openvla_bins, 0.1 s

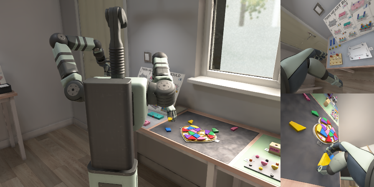R 203 164 1469, 2 95 31, 44 27 -86, 41, tips 12 10 104, 20 65 105, 5 63 105, -8 34 52. L -228 -118 1531, 2 95 31, -16 30 -94, 81, tips 13 10 103, 18 -89 104, 3 -89 105, -11 -90 102. Base. Camera 661, -2 -95 -31

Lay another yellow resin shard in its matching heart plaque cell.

141 128 117 128 141 132 83 128 128 128 128 128 128 128 128 128 128 128 128 128 128 128 128 128 128 255 128 128 128 128 128 128 128 128 128 128 128 128 128 128 128
